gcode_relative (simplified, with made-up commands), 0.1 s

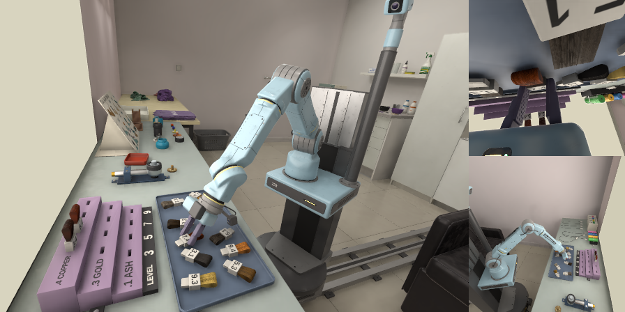R 716 79 801, 56 -1 -83, 3 100 0, 28. Base. Camera 983 475 1215, -66 -66 -35, -73 68 9

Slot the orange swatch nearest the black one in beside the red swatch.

G91 G1 X0.1 Y0.0 Z4.0 A0.0 B0.0 C0.0 S20.1
